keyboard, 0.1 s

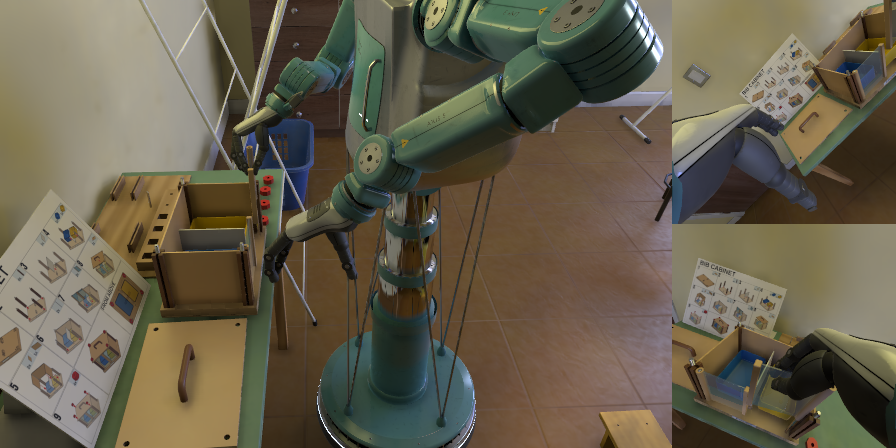R -190 607 1085, -3 90 -43, -100 -2 3, 0, tips 14 39 124, 24 50 125, 6 53 125. L -37 555 673, 0 100 -1, 100 0 -6, 96, tips 15 12 123, 21 -106 124, 4 -106 125. Base. Camera 1597, 0 57 82, 100 1 0

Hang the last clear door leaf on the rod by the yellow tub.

R> a1 f11 e1
